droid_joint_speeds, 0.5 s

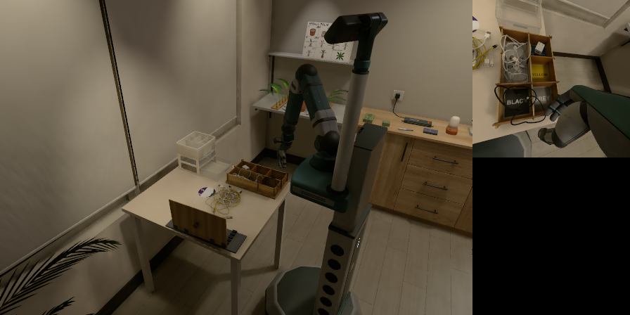R joints 37 41 124 10 5, 367 -212 164, -38 35 -85, 64 -57 -52, 24, tips 15 27 124, 24 67 125, 6 67 126. Torso joints 757. Base. Camera -329 1239 1151, 50 -70 -51, -82 -58 0

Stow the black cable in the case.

[0.13, 0.01, 0.07, 0.12, 1.60, 0.83, 0.001, 0.010, -0.003, -0.001, -0.006, -0.002, 0.000, -0.003, -0.003, 0.000, 0.000, 0.000, 0.000]
